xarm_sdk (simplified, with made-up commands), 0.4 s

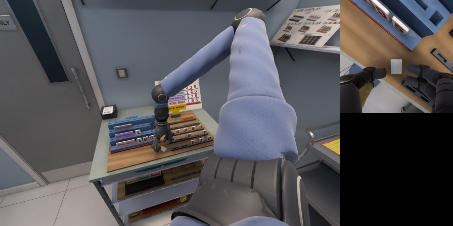R 494 -490 893, 0 1 -100, 2 -100 -1, 42, tips 0 -33 159, 15 32 160, -15 31 160. Base. Head -51 33. Camera 110 -78 1516, 52 -65 -55, -78 -62 0
arm.set_servo_cartesian([494.3, -489.5, 893.0, -179.7, 0.2, 1.4])
arm.set_gripper_position(236)
arm.move_thumb(0.0, -33.4, 158.6)
arm.move_index(15.2, 31.6, 160.4)
arm.move_middle(-15.2, 31.2, 159.8)
base.move(0.0, 0.0, 0.0)
head.move(-51.4, 33.3)

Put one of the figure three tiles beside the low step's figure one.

arm.set_servo_cartesian([495.7, -488.1, 877.0, -179.7, 0.2, 1.4])
arm.set_gripper_position(238)
arm.move_thumb(0.0, -33.9, 158.7)
arm.move_index(15.2, 31.4, 160.5)
arm.move_middle(-15.2, 31.5, 159.9)
